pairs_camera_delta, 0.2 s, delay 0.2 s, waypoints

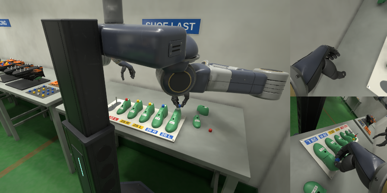R 192 48 855, 0 89 45, -99 -5 10, 9, tips 15 34 123, 21 57 125, 4 58 125, -13 53 122, -28 55 109. L -128 -141 1151, 0 89 45, -88 21 -43, 60, tips 15 -9 125, 21 -84 125, 4 -84 125, -12 -85 122, -28 -87 109. Base. Camera 545, 0 -89 -45

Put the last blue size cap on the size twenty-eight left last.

R: position x=-8 y=+9 z=+13 rotation rx=+0.4 ry=+0.1 rz=+0.2 grip=-9 thumb thumb_x=+0 thumb_y=+6 thumb_z=-1 index index_x=-1 index_y=-5 index_z=-2 middle middle_x=+1 middle_y=-4 middle_z=-2 little little_x=+0 little_y=+1 little_z=+0 | L: position x=+0 y=+0 z=-1 rotation rx=+0.4 ry=+0.6 rz=+0.4 thumb thumb_x=+0 thumb_y=+1 thumb_z=+0 index index_x=+0 index_y=+0 index_z=+0 middle middle_x=+0 middle_y=+0 middle_z=+0 ring ring_x=+0 ring_y=+0 ring_z=+0 little little_x=+0 little_y=+1 little_z=+0 | base forward=+1 left=+0 turn_left=+0.0
